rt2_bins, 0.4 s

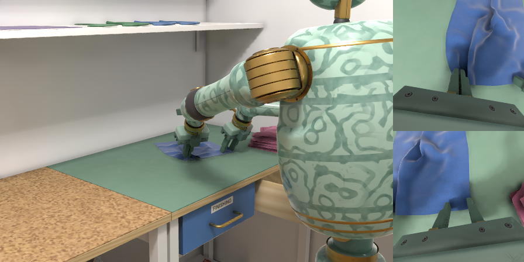R 662 -176 817, 50 2 -87, 4 -100 1, 38. L 687 -2 823, 47 -13 -87, -26 -97 1, 2. Base. Camera -604 985 1312, 76 -61 -24, -62 -78 0

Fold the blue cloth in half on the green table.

0 128 127 126 128 128 128 166 128 127 128 128 128 128 246 128 128 128
